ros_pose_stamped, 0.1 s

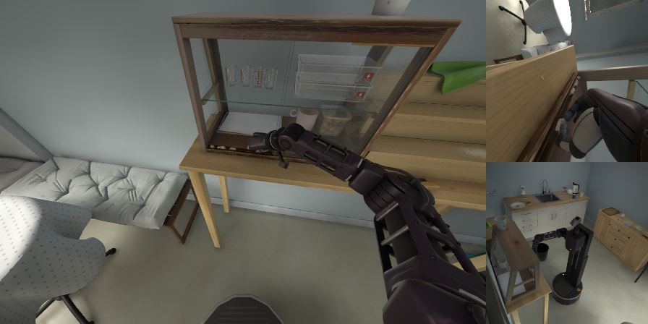R 625 -59 1035, 62 -8 -78, 17 99 3, 2, tips 15 27 90, 16 46 92, 6 37 60, -8 34 54, -18 33 49. Base. Head 0 45. Camera 133 -2 1456, 71 0 -71, 0 -100 0
pose: {position: {x: 0.6247, y: -0.0595, z: 1.0348}, orientation: {x: 0.083, y: 0.941, z: -0.015, w: 0.328}}
gripper: {position: 0.0016}
thumb: {thumb_x: 0.0150, thumb_y: 0.0270, thumb_z: 0.0901}
index: {index_x: 0.0156, index_y: 0.0458, index_z: 0.0917}
middle: {middle_x: 0.0057, middle_y: 0.0367, middle_z: 0.0603}
ring: {ring_x: -0.0081, ring_y: 0.0336, ring_z: 0.0542}
little: {little_x: -0.0179, little_y: 0.0326, little_z: 0.0487}
base: {forward: 0.0000, left: 0.0000, turn_left: 0.000}
head: {pan: -0.001, tilt: 0.784}

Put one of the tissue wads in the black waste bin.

pose: {position: {x: 0.6088, y: -0.0422, z: 1.0356}, orientation: {x: 0.056, y: 0.952, z: -0.012, w: 0.301}}
gripper: {position: 0.0006}
thumb: {thumb_x: 0.0150, thumb_y: 0.0280, thumb_z: 0.0898}
index: {index_x: 0.0154, index_y: 0.0452, index_z: 0.0906}
middle: {middle_x: 0.0057, middle_y: 0.0367, middle_z: 0.0609}
ring: {ring_x: -0.0082, ring_y: 0.0335, ring_z: 0.0542}
little: {little_x: -0.0174, little_y: 0.0332, little_z: 0.0484}
base: {forward: -0.0001, left: -0.0001, turn_left: -0.001}
